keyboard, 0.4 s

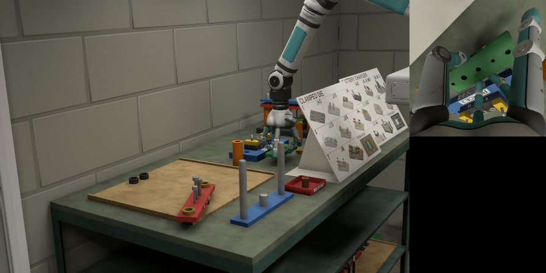R 256 497 1825, 0 100 0, -81 -1 58, 50, tips 0 -36 145, 100 -32 140, 16 27 145, -16 28 145, -93 -30 143. Base. Camera 544, -1 23 97, 100 4 0

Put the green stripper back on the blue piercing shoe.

> a20 r42 w44 x15 middle 2 0 0 ring -1 0 0 little 4 1 2
